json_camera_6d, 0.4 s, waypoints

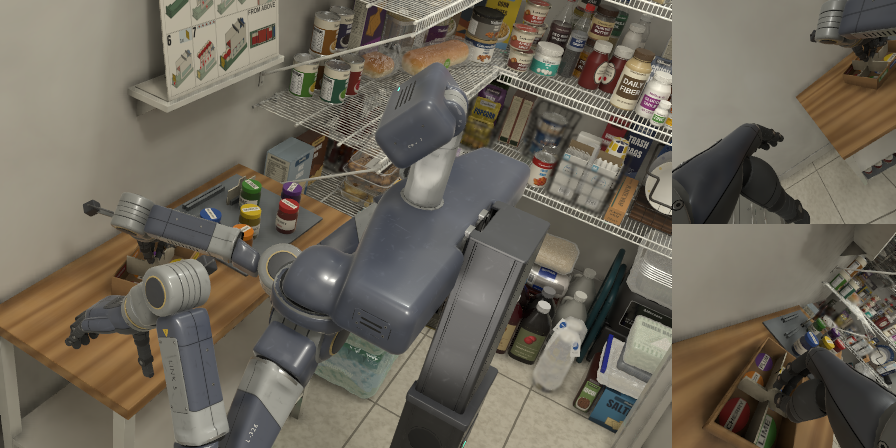R -399 70 1536, -15 77 62, 23 -59 78, 0, tips 15 39 123, 24 53 125, 6 53 125, -10 43 56, -22 41 51. L -336 198 1091, -18 81 56, 85 41 -32, 96, tips 15 12 123, 21 -106 124, 4 -106 125, -13 -107 122, -28 -104 102. Base. Camera 1070, 18 -81 -56
{"right": {"position": [-0.399, 0.070, 1.536], "rotation": [-0.961, -0.263, 0.084, 0.229, -0.587, 0.776], "gripper": 0.000, "thumb": [0.015, 0.039, 0.123], "index": [0.024, 0.053, 0.125], "middle": [0.006, 0.053, 0.125], "ring": [-0.010, 0.043, 0.056], "little": [-0.022, 0.041, 0.051]}, "left": {"position": [-0.336, 0.198, 1.091], "rotation": [0.491, -0.419, 0.764, 0.852, 0.411, -0.323], "gripper": 0.096, "thumb": [0.015, 0.012, 0.123], "index": [0.021, -0.106, 0.124], "middle": [0.004, -0.106, 0.125], "ring": [-0.013, -0.107, 0.122], "little": [-0.028, -0.104, 0.102]}, "base": [0.000, 0.000, 0.000]}

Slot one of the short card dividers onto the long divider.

{"right": {"position": [-0.401, 0.080, 1.542], "rotation": [-0.961, -0.263, 0.084, 0.229, -0.587, 0.776], "gripper": 0.000, "thumb": [0.016, 0.051, 0.119], "index": [0.022, 0.047, 0.123], "middle": [0.005, 0.048, 0.122], "ring": [-0.010, 0.044, 0.055], "little": [-0.021, 0.041, 0.052]}, "left": {"position": [-0.336, 0.197, 1.091], "rotation": [0.492, -0.418, 0.764, 0.852, 0.412, -0.323], "gripper": 0.096, "thumb": [0.015, 0.012, 0.123], "index": [0.021, -0.106, 0.124], "middle": [0.004, -0.106, 0.125], "ring": [-0.013, -0.107, 0.122], "little": [-0.028, -0.104, 0.102]}, "base": [0.000, 0.000, 0.000]}
